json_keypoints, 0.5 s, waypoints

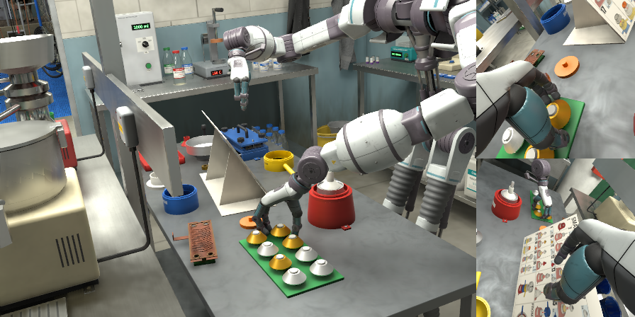R 571 -279 302, 0 0 -100, 50 86 0, 26, tips 22 26 153, 22 90 155, 9 54 92. L 699 208 29, 0 0 -100, -69 73 0, 63, tips 21 -16 153, 34 -99 154, 9 -100 154. Base. Camera 1265 1349 716, -35 -88 -34, -91 40 -9
{"right": {"points": [570.9, -278.7, 422.1, 559.4, -299.1, 302.1, 582.7, -259.1, 302.0], "thumb": [21.7, 25.5, 153.5], "index": [22.2, 90.1, 154.8], "middle": [8.8, 54.4, 92.4]}, "left": {"points": [699.2, 208.3, 148.9, 670.7, 238.3, 28.8, 728.1, 177.9, 29.0], "thumb": [21.4, -15.9, 153.2], "index": [33.8, -99.4, 154.2], "middle": [9.3, -100.0, 154.1]}, "base": [0.0, 0.0, 0.000]}

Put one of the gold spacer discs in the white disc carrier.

{"right": {"points": [570.9, -278.6, 421.8, 559.3, -299.3, 301.9, 582.8, -258.9, 301.7], "index": [21.8, 90.4, 155.2], "middle": [8.8, 54.4, 92.6]}, "left": {"points": [699.3, 208.3, 149.0, 674.9, 234.4, 29.0, 724.0, 181.8, 29.1], "thumb": [21.4, -21.7, 153.2], "index": [33.6, -94.0, 154.2], "middle": [9.3, -93.8, 154.2]}, "base": [-0.1, -0.1, 0.000]}
